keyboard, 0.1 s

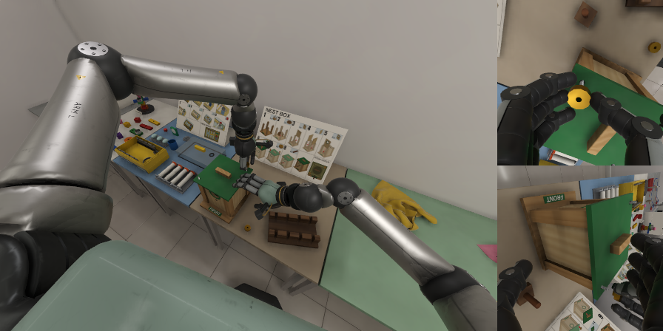R 1 527 328, -66 62 43, -50 -79 35, 109, tips 0 -64 145, 23 62 147, 0 62 147, -23 62 147. L -11 502 455, 2 100 7, -19 7 -98, 20, tips 0 19 144, 23 -13 145, 0 -19 147, -23 -12 145. Base. Head 20 48. Camera 728, 0 75 66, 100 0 0

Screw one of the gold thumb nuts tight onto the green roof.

R> a3 f7 L> x15
